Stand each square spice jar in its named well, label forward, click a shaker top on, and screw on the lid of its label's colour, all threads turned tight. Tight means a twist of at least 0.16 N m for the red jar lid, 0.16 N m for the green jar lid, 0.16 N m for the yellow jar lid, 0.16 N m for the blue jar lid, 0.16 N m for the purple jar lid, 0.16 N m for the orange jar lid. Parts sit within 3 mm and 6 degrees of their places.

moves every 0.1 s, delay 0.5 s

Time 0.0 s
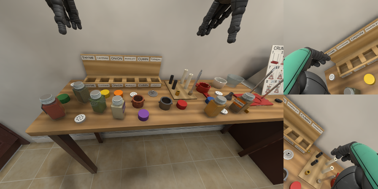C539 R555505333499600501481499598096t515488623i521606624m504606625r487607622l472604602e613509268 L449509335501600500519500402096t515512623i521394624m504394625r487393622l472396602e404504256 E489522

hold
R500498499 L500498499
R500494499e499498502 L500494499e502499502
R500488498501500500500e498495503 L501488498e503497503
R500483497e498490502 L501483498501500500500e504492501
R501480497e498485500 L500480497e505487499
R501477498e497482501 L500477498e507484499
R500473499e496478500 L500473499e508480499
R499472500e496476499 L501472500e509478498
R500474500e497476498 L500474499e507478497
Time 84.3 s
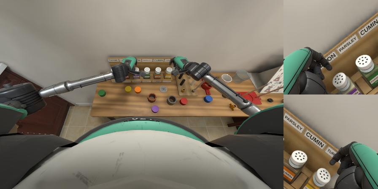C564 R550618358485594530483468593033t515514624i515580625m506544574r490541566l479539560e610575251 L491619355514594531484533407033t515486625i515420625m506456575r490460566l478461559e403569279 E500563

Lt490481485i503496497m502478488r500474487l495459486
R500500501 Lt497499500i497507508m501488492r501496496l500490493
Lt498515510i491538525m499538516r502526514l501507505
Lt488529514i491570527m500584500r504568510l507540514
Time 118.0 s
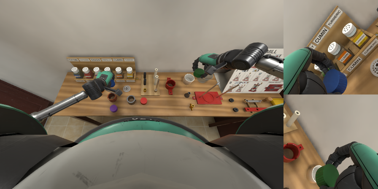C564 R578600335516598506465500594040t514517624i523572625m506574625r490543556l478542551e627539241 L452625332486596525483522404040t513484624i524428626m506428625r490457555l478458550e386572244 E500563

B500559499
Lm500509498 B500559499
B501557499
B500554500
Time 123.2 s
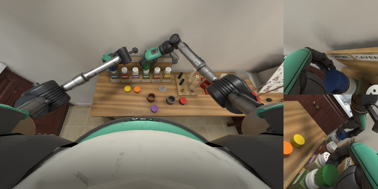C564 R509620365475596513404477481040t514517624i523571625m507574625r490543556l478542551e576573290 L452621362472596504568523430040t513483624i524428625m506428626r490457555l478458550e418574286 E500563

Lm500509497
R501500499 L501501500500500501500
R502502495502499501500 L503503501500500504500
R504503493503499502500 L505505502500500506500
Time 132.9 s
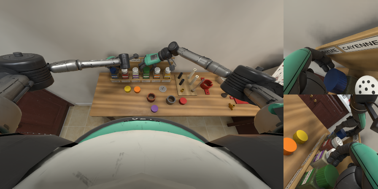C563 R509627363477596516403478488054t516512624i524581625m506581625r490540566l478539559e585565293 L452628362471596504563522425054t515488624i523419625m506419625r490460566l479461560e415556297 E500563

Rt502532493i499495498m500494497l501500497 Lt502471493i499509497m499510496l501500497
Rt502530493i499489498m500488496r500500497 Lt502472493i499512498m499513496r500500497
R500499500500502500500t502529492i499485497m500484495r500500497l501501497 L500499500500502500500t502472492i499515497m499516495r500500497l501499497
R500500499500515500500r500500497 L500499499500515500500r500500497
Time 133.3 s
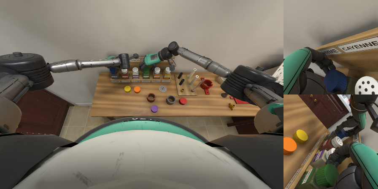C564 R509627363477596516403478488043t515513625i524571626m506572626r490540566l478539559e585564293 L452628362471596505563522425043t515484625i524427626m507426626r490460566l479461560e415556297 E500563

R500500498500528500500r500500497l500500498 L499499498500528500500i498515497r500500497l500500498
R500500497500531500500t502529492i498487497r500500497l500500498 L499499497500532500500t502471492m500515496r500500497l500500498
R500500497500528500500 L499500497500528500500
R499500498500525500500t503529492r500501497l500501498e513492496 L500500498500525500500r500499497l500499498e476487488
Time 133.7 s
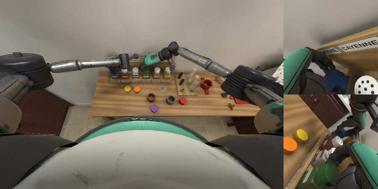C564 R509628363477596516403479488041t516519624i524574625m506576625r490540563l479539557e585564293 L452628362472596504562522425041t515481624i524425625m506424625r490460563l479461557e415556297 E500563

R499500498500524500500 L500500499500525500500
R498500498500525500500 L499500499500526500500t502474493i499513497m500513496l500499498
R498500499500528500500t504529492r500501499l500501499 L498500498500528500500t502477495i499511498m500512497r499499499
R499500500500530500500 L498500498501529500500t502478495i499510498m500511497
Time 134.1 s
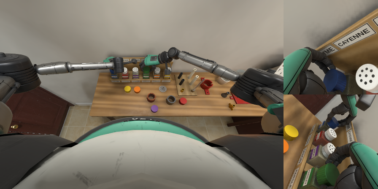C563 R510628364484596523405479522040t514519624i525573625m507575625r490540559l479540554e594562289 L452628362475596513533521408041t515481624i524426625m506425625r490460559l479460554e404552292 E500563

R499500501500532499500 L498500499501530500500t502474493i499513497m500513496r499499499l500499499e482486485
R499500502500539499500t505529492r499501499 L497500500500537500500t502471492i498514497m500515495r500498499
R499500503500548499500 L497501500499547500500t502473493i498513497m500514496
R499500503500555499500e443532496 L497501500500553500500t502472493
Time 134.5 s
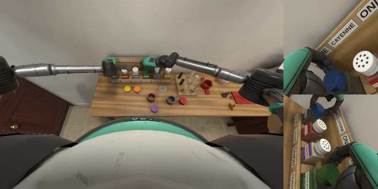C564 R509627363492596527418479552040t514519624i525572625m507575625r490541557l478541552e596566285 L452628361481596521499521402041t515481624i524426625m506424625r490459557l478459552e395547285 E500563

R499499503500557498500 L497501501500555500500t503471492i499514497m499515495
R499499503500557498500 L497500503500555500500t503471492e523479529
R500500503500556499500 L498499504500555500500e526503526
R501500503499551499500e432486518 L499500502499550501500e527522522
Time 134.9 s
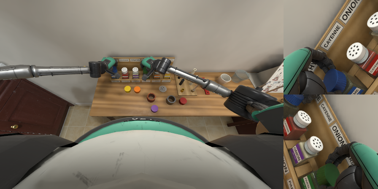C564 R509628363505596527452478585040t515518624i525573625m507575625r490542556l478542551e585581279 L452629361493596527454521414041t515481624i524426625m506425625r490458556l478458551e388540280 E500563

R501500502499543498500e446474523 L500501501498542501500
R502499501499527498500 L501501501498526500500
R502499500500512499500 L503500501499511500500
R502499499
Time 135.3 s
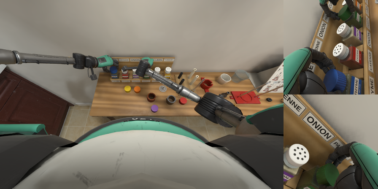C564 R509627364523596516525478594040t516518624i525573625m507575625r490542556l478542551e558586281 L451628361514596526407522470041t515482624i524427625m506425625r490457556l478458551e395533289 E500563

hold
hold
hold
Rt502526494i498489498m499487497r500501500 Lt501475494i499511498m500512497
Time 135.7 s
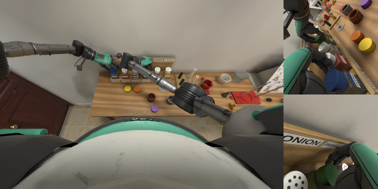C564 R509628364528596503566479572040t516518624i525572625m507575625r490542556l478542551e544579287 L451628361524596515404522516041t516482624i524427625m506425625r490457556l478458551e404539295 E500563

Rt501511498i499495499m500495498 Lt500489498i499505499m500505499
Rt500499500i500501500m500501500r500499500 Lt500501500i500499500m500499500
Rt500499500i500501500r500499500 Lt500501500
Rt500499500i500502500m500502500 Lt500501500i500498500m500498500
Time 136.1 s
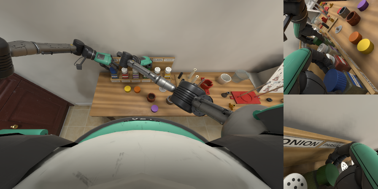C564 R509628364528596502567479571040t516518624i525572625m507575625r490542556l478542551e543579287 L451628361524596515404521518041t516482624i524427625m506425625r490457556l478458551e404539296 E500563

Rt500499500i500502500m500502500 Lt500501500i500497500m500498500
Rt500496500i500505500m500505500 Lt500503500i500495500m500495500
Rt499495500i500505500m500505500r500498503l500498504 L500500500t500504500i500495500r500501502l500501501
Rt499497500m500503500r500499506l500499503 Lt499503500m500498500r500502506l501502505
Rt499500500i499502500r500499505l501498504 Lr500501504l501503505
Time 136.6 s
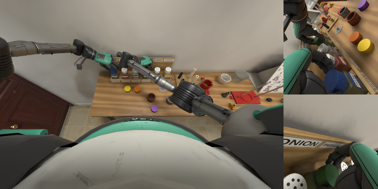C564 R509627364528596502567479571045t516515625i525574625m507576625r490542556l478542551e542579287 L451628361524596515404521518046t516485624i524425625m506424625r490457556l478458551e404539296 E500563

R500500500500499500500r500500503l501499504 L500500500500499500500t499499500r500503504l501502505
R499499499501488499500r500500502l501499504e521502503 L499499500500488500500r500501505l500500503
R499498496502473499500t500501500r500500502l500500503 L499497499501473500500l500500503
R500498494503460498500r500500502e562509495 L499496497501460499500t500499500
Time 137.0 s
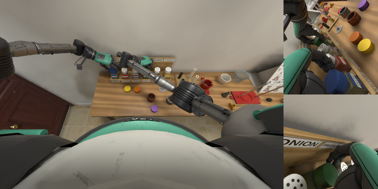C564 R509627364528596502567479571054t516511625i525580625m507581625r490540559l478540554e542579287 L451628361524596515404522518054t516489624i524420625m506419625r490458558l478459552e404539296 E500563

R501498492503453499500r500500502l500500501e569508487 L502496496501453499500r500500502
R502499493502448500500r500500502 L503497496501448498500r500500501l500500501
R503500496501444501500 L504498498502445498500
R503501498498442500500 L503500498502443497500e492517487
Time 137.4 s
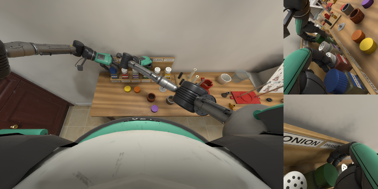C564 R509627364528596509554477581054t515512625i524580625m507581625r490540563l479539558e551580287 L451628361521596519402521501054t515488624i524419625m506419625r490460564l478461558e399537292 E500563

R503500499497443500500 L503500499503443497500
R503499499497452500500e541460509 L503499499504452498500e512521510
R503498500498464501500m500499500 L503500499503464499500
R502499501498471501500 L503500501502472500500
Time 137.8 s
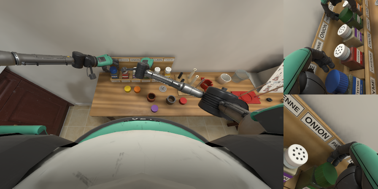C563 R509627363517595528489474596054t515512625i524580625m507582625r490540566l478539559e578580283 L452627361505596529425523438053t515488624i524419625m506419625r490460566l478461559e389534282 E500563

R501499501499473501500 L503501501501473500500
R502499501499476501500 L502500501501476500500
R503499502500482500500 L502500501500481500500
R503498503500486500500m499499500 L502500501499486500500e515504511
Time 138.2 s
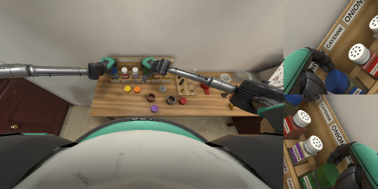C564 R509627362499596529431478569054t515512625i524580625m507582626r490540566l478539559e595566285 L452627360487595530479527406053t515488624i524419625m506419625r490460566l478461559e392542284 E500563

R502499502500487500500e495487509 L501500501499487500500
R501498503500488500500 L501500501499487500500
R499501500500487500500 L501501501498487500500
R500498501500486501500 L501499501499487500500
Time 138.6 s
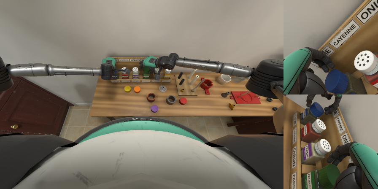C564 R509627363489596526413478543053t515512625i524580625m507581626r490540566l478539559e597551293 L452627361479595525511527404053t515488624i524419625m506419625r490460566l478461559e399547289 E500563

R500499500500486501500m501500500e494522493 L500500501499487500500
R500500501500480500500 L500500503498480499500
R499502502500471499500 L499501504497471498500e530509514
R499502502500474500500 L500502503498475499500
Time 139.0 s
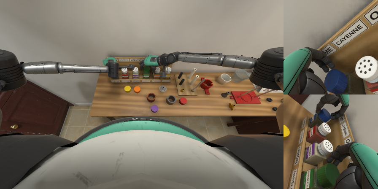C564 R510627363485596524406479527053t515512625i524580625m506581626r490540566l478539559e595551294 L453627361475595518529525408053t515488624i524419625m506419625r490460566l478461559e404549293 E500563

R499500501500486501500 L500501502499488500500
R500499500 L500499500500497500500
hold
hold
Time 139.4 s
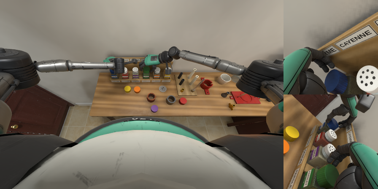C563 R510627364479596519402479500053t515512625i524580625m507581626r490540566l478539559e590559294 L452628362472596508554522419053t515488624i524419625m506419625r490460566l478461559e412552297 E500563

hold
Rt500504500i500496500m500496500 Lt500496500i500504500m500504500
Rt500509500i500491500m500490500 Lt500490500i500510500m500509500
R500500500t500508500i500488500m500487500 Lt500488500i500512500m500512500
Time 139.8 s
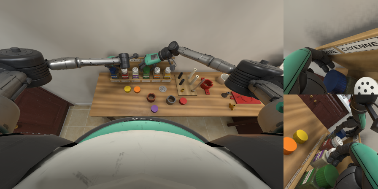C564 R509627363476596516403478488053t515512625i524580625m507581626r490540566l478539559e586560295 L452628362472596504563522425053t515488624i524419625m506419625r490460566l478461559e416553298 E500563

Rt500498500i500489500m500495500 Lt500493500i500511500m500499500
Rt500508499i500500499m499497498 Lt501492499i499501500m500503499r500500499
Rt501522496i499498499m499494497r500500497l501501498 Lt502481496i499504498m500508497r500500497l501500498
Rt502533492i499494498m499489496 Lt503473493i498509497m500513496
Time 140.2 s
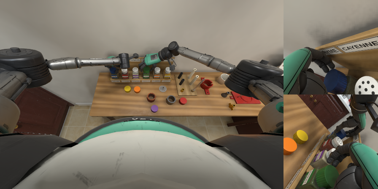C564 R509627363476596516403478488050t515514625i524578625m507578626r490540566l478539559e586560295 L452628362472596504563522425049t515486624i524421625m506422625r490460566l478461559e416553298 E500563

Ri499491498m500487496r500500497l501501497 L500500500i498512497r500500497l501499497
R500499500501505500500t502530492i499487497m500483495r500500497 L500500500500504500500t502474493i498513497m500515495r500500497
R500500499500518500500t502529492m500482494l500500498 L500500499500518500500r500500497l501500498
R500500498500528500500r500500497l500500498 L500500497500528500500r500500497l500500498
